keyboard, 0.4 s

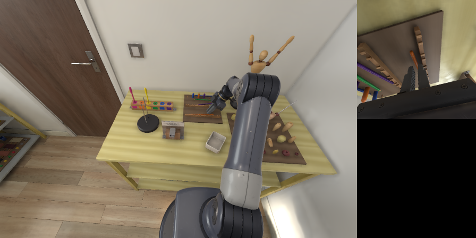R 195 623 588, -45 89 -4, -1 -5 -100, 10. Base. Head 4 50. Camera 662, 0 77 64, 100 0 0

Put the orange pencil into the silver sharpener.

> d1 f9
